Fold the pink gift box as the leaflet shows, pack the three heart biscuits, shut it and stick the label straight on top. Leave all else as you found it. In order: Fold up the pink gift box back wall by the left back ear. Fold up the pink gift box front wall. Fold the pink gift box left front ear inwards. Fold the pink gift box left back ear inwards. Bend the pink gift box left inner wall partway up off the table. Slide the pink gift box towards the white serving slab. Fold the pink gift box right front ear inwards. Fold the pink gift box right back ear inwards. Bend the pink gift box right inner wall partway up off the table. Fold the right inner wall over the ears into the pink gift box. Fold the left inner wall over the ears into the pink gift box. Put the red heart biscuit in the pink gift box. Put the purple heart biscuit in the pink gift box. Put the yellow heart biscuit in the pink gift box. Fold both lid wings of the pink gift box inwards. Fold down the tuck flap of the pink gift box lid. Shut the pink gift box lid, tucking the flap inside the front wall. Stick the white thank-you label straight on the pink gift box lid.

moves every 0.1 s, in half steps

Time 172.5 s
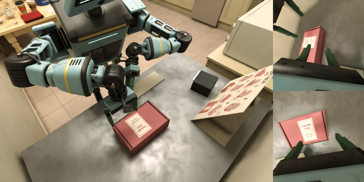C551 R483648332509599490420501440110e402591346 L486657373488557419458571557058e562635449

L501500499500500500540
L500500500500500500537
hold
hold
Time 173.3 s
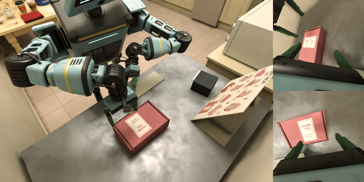C551 R483649332508599489420500440110e402591346 L486657373488557419457571556110e562635448

hold
hold
hold
hold
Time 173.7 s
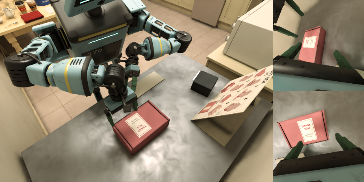C551 R483649332508599489420500440110e402591346 L486657373488557419457571556110e562635448

done
